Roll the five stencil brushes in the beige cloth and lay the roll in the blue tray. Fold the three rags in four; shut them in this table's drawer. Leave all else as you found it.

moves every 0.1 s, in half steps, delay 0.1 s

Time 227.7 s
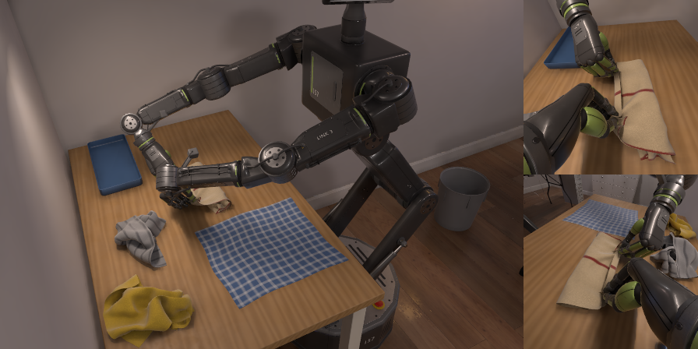C537 R424715532540589524542506409000t513536624i520546624m504547626r487547621l473549609e456652571 L436717503541588524571486431000t516464623i521451625m504455625r488453622l472451610e506657466

hold
L506496500
L508496499
hold
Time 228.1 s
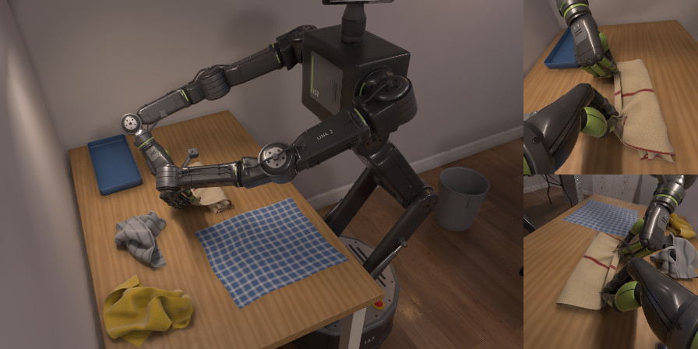C537 R424715532539589524542506409000t513536624i520546624m504547626r487547621l473549609e456652571 L436717503541588524571486431000t516464623i521451625m504455625r488453622l472451610e506658466

hold
hold
hold
R505496502t503513496i500495498m500498498r500503501l499503501 L506496498t501490497i499508497m501500499r499498500l500498500
R504494505t502501499i502509502m500511500r500508501l498511502 L505494496t500502500i500493501m500489501r499489501l498490501
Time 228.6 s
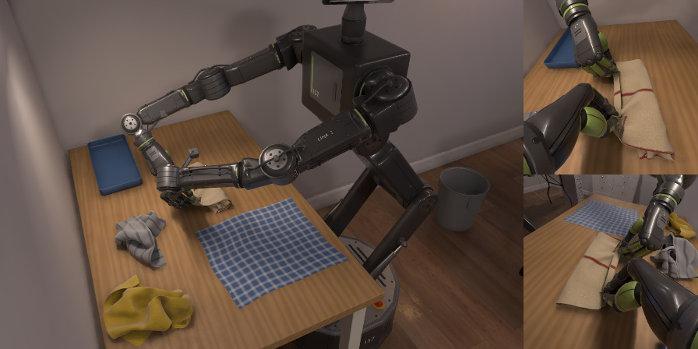C537 R424715532540589524542506409000t513536624i520546624m504547626r487547621l472549609e456652571 L437717503541588524571486431000t516464623i521451625m504455625r488452622l472451610e506658465

R504494505t502487501i501524502m500526502r499524501l498523501 L506496493t499514501i500478501m500477502r499478502l498476501
R504494505t502481501i501528501m500526500r500524501l500525500 L507494495t499519501i500473500m500471501r500478500l500474500e499492492
R504496505t501481501i500524499r501517500l501517499 L507496495t500517501i499477498e499490492
R503496503t500490500m500508498r501509499 L506496493m500489499r501492498e498492494
